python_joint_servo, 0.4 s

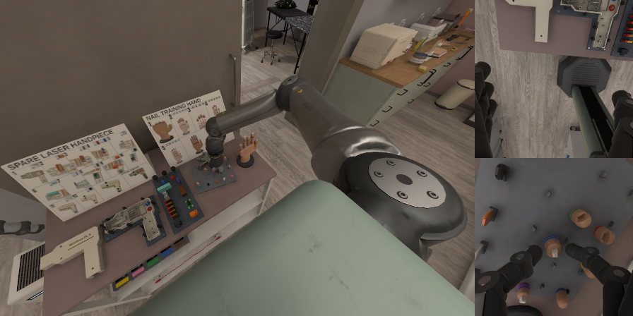R joints 82 36 -115 91 -52 -13 127, 560 -204 42, 17 4 -98, 95 27 18, 25, tips 0 -22 145, 23 100 132, 0 20 147, -23 101 131. L joints -17 134 23 124 -64 34 -123, 427 339 390, 0 0 -100, 0 -100 0, 126, tips 0 76 145, 23 -74 147, 0 -74 147, -23 -74 147. Torso joints 817. Base. Head -35 53. Camera 116 -42 746, 49 -34 -80, -57 -82 0
right.servo_j([1.438, 0.634, -2.007, 1.589, -0.914, -0.231, 2.215])
right.gripper.move(0.025)
right.move_thumb(0.000, -0.022, 0.145)
right.move_index(0.023, 0.100, 0.132)
right.move_middle(0.000, 0.020, 0.147)
right.move_ring(-0.023, 0.101, 0.131)
left.servo_j([-0.292, 2.342, 0.402, 2.156, -1.112, 0.592, -2.139])
left.gripper.move(0.126)
left.move_thumb(0.000, 0.076, 0.145)
left.move_index(0.023, -0.074, 0.147)
left.move_middle(0.000, -0.074, 0.147)
left.move_ring(-0.023, -0.074, 0.147)
torso.move(0.817)
base.move(0.000, 0.000, 0.000)
head.move(-0.609, 0.926)

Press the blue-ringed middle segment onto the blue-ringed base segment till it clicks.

right.servo_j([1.429, 0.629, -2.008, 1.577, -0.905, -0.233, 2.208])
right.gripper.move(0.002)
right.move_thumb(0.000, -0.015, 0.145)
right.move_index(0.023, 0.103, 0.128)
right.move_middle(0.000, 0.012, 0.147)
right.move_ring(-0.023, 0.103, 0.129)
